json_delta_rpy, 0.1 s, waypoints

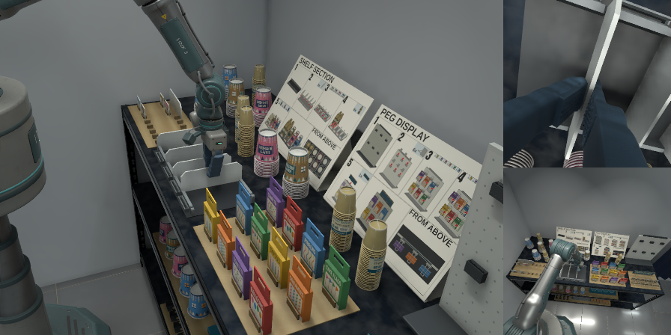R 601 -173 55, -1 0 -100, -1 100 0, 3. Base. Camera 255 -1256 746, 34 79 -51, 92 -38 2

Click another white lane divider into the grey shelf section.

{"arm": {"position": {"x": -0.3, "y": 0.4, "z": -9.1}, "rotation": {"roll": 0.0, "pitch": -0.5, "yaw": 0.7}, "grip": 0.00}, "base": {"forward": -0.6, "left": 0.4, "turn_left": 0.0}}
